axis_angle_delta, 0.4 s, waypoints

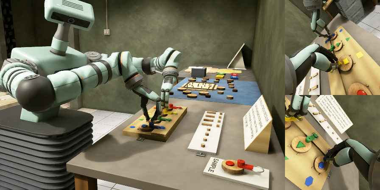R 596 -123 859, -1 -1 -100, 100 5 -1, 4, tips 13 31 104, 20 47 105, 6 48 105. L 599 45 859, 0 1 -100, -20 98 1, 5, tips 13 -31 104, 20 -47 105, 6 -49 106. Base. Camera 852 -848 1118, -36 91 -23, 93 37 1

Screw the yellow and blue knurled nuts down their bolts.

right position: 0.1 -0.1 -0.1; rotation: 0.01 0.00 1.00 51.5; gripper: 0.5; thumb: -0.1 0.0 0.0; index: 0.0 0.0 0.0; middle: 0.0 0.0 0.0
left position: -0.1 -0.1 0.0; rotation: 0.00 0.00 1.00 49.2; gripper: 0.5; index: 0.0 -0.1 0.0; middle: 0.0 0.1 0.0
base: 0.0 0.0 0.0
